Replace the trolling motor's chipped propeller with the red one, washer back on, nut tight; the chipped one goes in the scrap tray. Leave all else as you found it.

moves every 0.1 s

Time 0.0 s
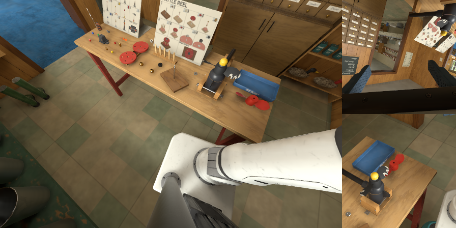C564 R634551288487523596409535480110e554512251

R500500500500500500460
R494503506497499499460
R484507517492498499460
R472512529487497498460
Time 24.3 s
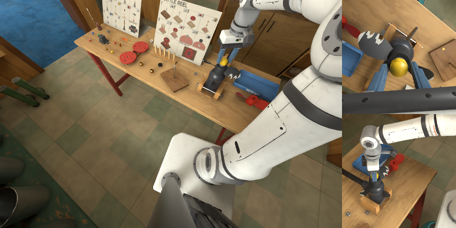C564 R561598364500600500400500493044e548515276

R500499500500500500460
R500500500500500500460
hold
R500500500500500500465
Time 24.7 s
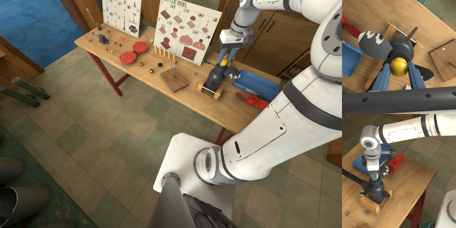C564 R561598364500600500400500493033e548515276

hold
R500500500500486500500
R500500500500462501500
R500500500500445501500
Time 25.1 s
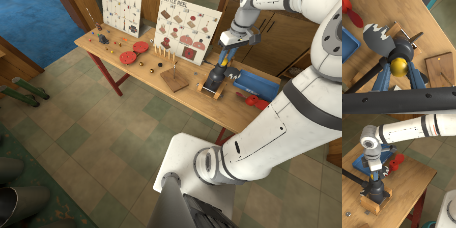C564 R561598364500600501405501469032e549515276

R500500500500439501500
R500500500500439501500
R500500500499439501500
R500500500499438501500
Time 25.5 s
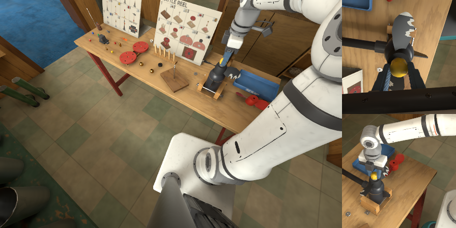C564 R561598364500600501475501403032e549515276

R500500500499438501500
R500500500499438501500
R500500500499438501500
R500500500499438500500
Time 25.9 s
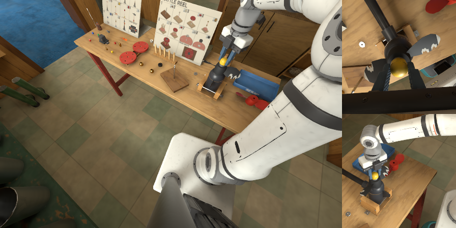C564 R561598364499600500560501420032e549515276

R500500500500438500500
R500500500500438500500
R500500500499438500500
R500500500499438500500
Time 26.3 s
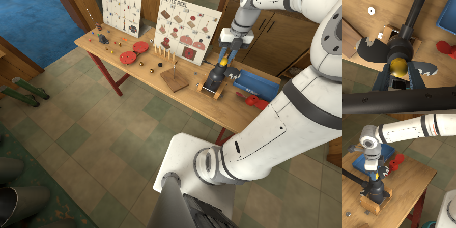C564 R561598364500600500599500487032e549515276

R500500500500438500500
R500500500500438501500
R500500500500438501500
R500500500500438501500
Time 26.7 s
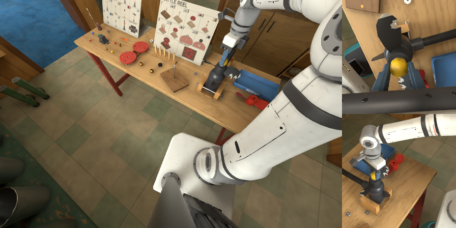C564 R561598364500600500564500577032e549515276

R499500500500439501500
R499500500499439501500
R499500500499438501500
R499500500499438501500
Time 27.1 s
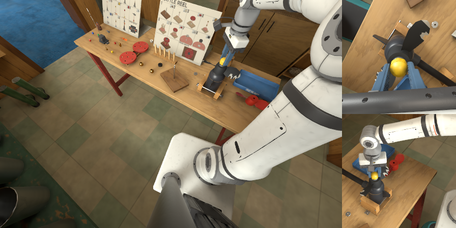C564 R561598364501600500480500598032e548515276

R499500500499438501500
R499500500499438501500
R500500500499438501500
R500500500499452500500
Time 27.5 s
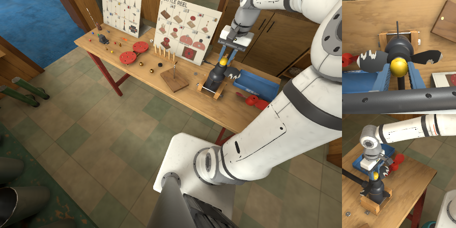C564 R561598364500600500411500546032e549515276

R500500500500475500500
hold
hold
hold
R500500499500500500512
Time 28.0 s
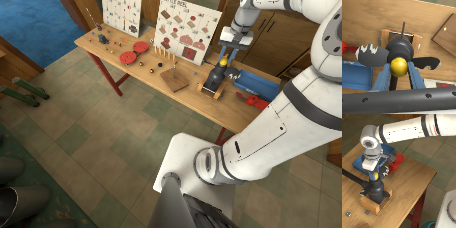C564 R561598364500600501406500535032e549515276

hold
hold
R500499500
R500499500500514500500
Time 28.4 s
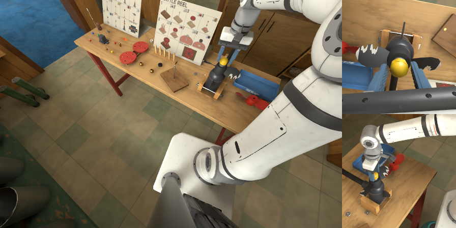C564 R561598364500600500407500537044e548515276

R500500500500538500500
R500500500500555500500
R500500500500561499500
R500500500500562499500
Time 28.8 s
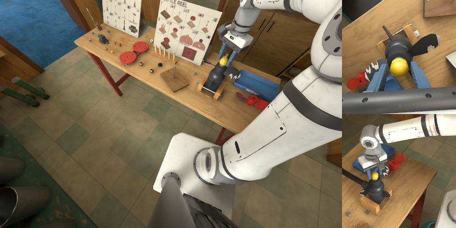C564 R561598364500600500450500586044e548515276

R500500500500562500500
R500500500500561500500
R500500500500561500500
R499500500500562499500
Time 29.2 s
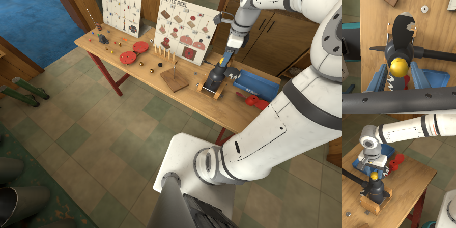C564 R561598364500600500546500589044e549515276

R500499500500562499500
R500499500500562500500
R500500500500562500500
R500500500500562500500
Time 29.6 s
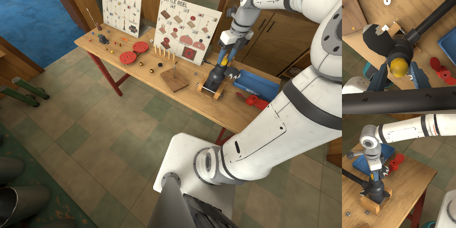C564 R561598364500600500598500518044e549515276

R500500500500562500500
R500500500500562500500
R500500500500561500500
R500500500500561499500
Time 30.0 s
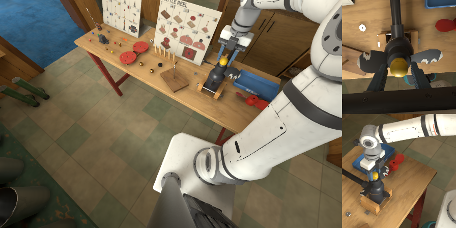C564 R561598364499600500576500435044e549515276

R500500500500562499500
R500500500500562500500
R500500500500562500500
R500499500500562500500
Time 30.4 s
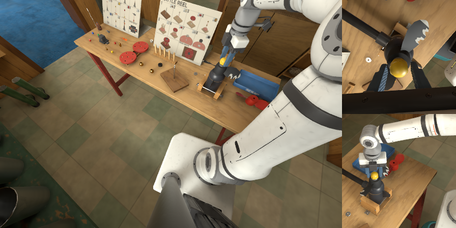C564 R561598364500600500496500400044e549515276

R500499500500561499500
R500500500500561499500
R500500500500562499500
R500500500500562500500
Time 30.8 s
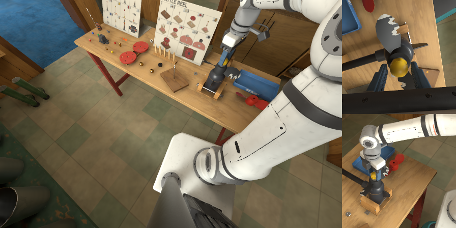C564 R561598364500600500419500441044e549515276

R500500500501562500500
R500500500500548499500
R500499499500524499500
R500500500500507500500
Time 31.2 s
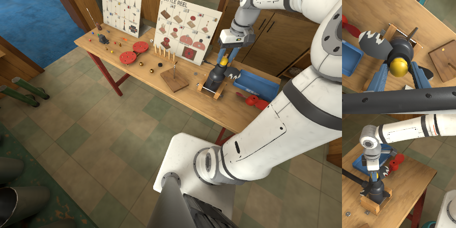C564 R561598364500600500400500492044e549515276

hold
hold
R500499500500499500460
R500499500500500500460
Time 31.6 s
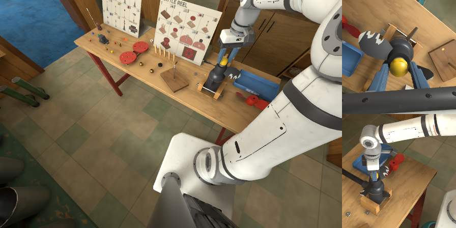C564 R561598364500600500400500492036e549515276

R500500500500500500460
hold
hold
hold
R500500500500487500500
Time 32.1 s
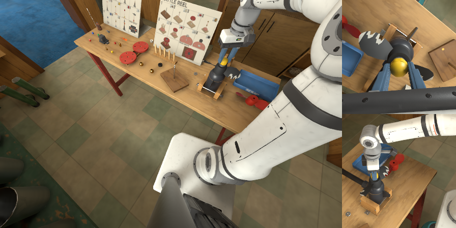C564 R561598364500600500400500491032e549515276

R500500500500463500500
R500500500500445500500
R500500500500439501500
R500500500500438501500
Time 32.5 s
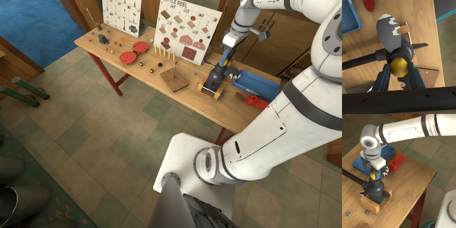C564 R561597364500600501435501424032e549515276

R500500500500438501500
R500500500500438501500
R500500500500438501500
R500500500499438501500
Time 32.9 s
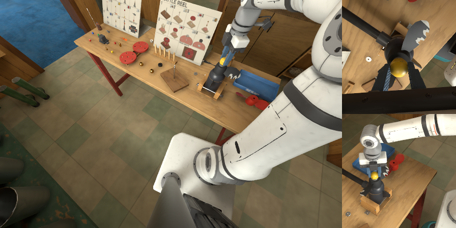C564 R561597364500600501509501400032e549515276

R500500500499438500500
R500500500500438500500
R500500500499438500500
R500500500499438500500
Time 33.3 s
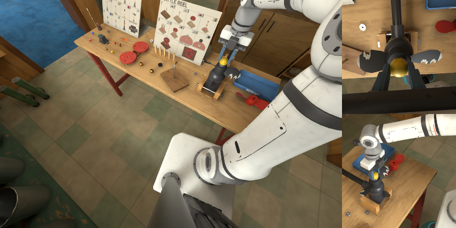C564 R561597364500600500589500455032e549515276

R500500500500438501500
R500500500500439501500
R500500500500439500500
R500500500500438500500
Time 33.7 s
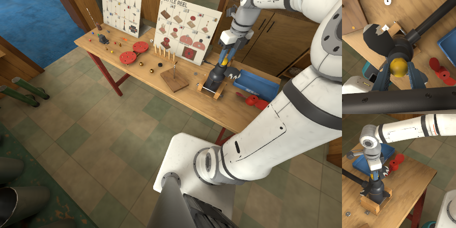C564 R561597364500600500591500541032e549515276

R500500500500438501500
R500500500499438501500
R500500500499438501500
R500500500499438501500
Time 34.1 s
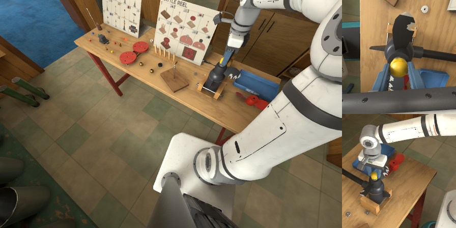C564 R561597364501600500535500594032e549515276

R500500500499438501500
R500500500499438501500
R500500500499438501500
R500499500499438500500
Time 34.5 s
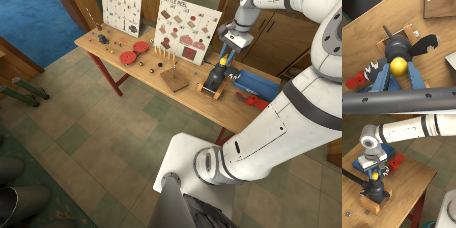C564 R561597364500600500439500579032e548515276

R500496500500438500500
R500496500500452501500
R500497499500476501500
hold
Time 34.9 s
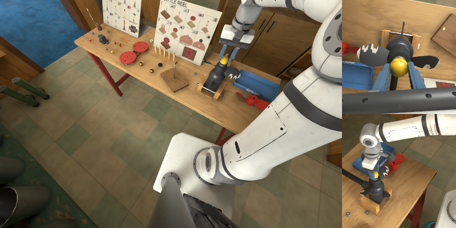C564 R561596364500600500406500535032e548515275

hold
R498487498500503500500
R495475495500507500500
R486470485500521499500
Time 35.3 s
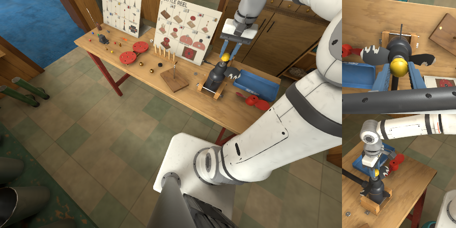C564 R560589363500600500410500543033e548514273

R478475475500535499500
R477484468500543500500
R482495466500546500500
R492510465499547500500
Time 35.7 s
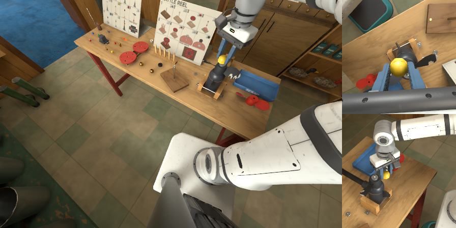C564 R552584351501600501445500583032e546512260

R500523465499547500500
R506531464500547500500
R508534465500547500500
R509535469500547500500
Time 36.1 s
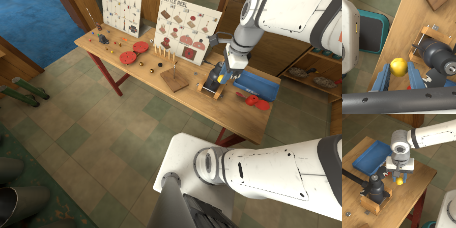C564 R553596336500600500510500599032e545512248

R511537474500547500500
R512540480499546499500
R513542485499546499500
R514544492500547499500
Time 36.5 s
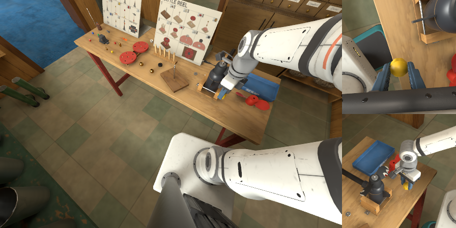C564 R558613328500600499571501571032e544512247

R515545496500547500500
R516546499500547500500
R516546501500546499500
R515544501500543499500
